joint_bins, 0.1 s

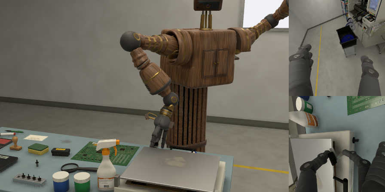R joints -55 114 127 -146 64 128, 356 -520 128, 19 -51 -84, -64 58 -49, 31, tips 0 -26 145, 23 103 129, 0 22 146, -23 103 129. L joints 34 113 110 -110 83 -57, 454 629 724, 61 62 -50, 51 -78 -36, 126, tips 0 76 145, 23 -74 147, 0 -74 147, -23 -74 147. Torso joints 887. Camera 1597 -1209 734, -86 44 -25, 46 89 0

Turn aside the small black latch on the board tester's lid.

131 118 130 125 133 121 60 128 128 128 128 128 128 128 128 128 128 128 128 129 129 129 129 129 129 255 128 128 128 128 128 128 128 128 128 128 128 128 128
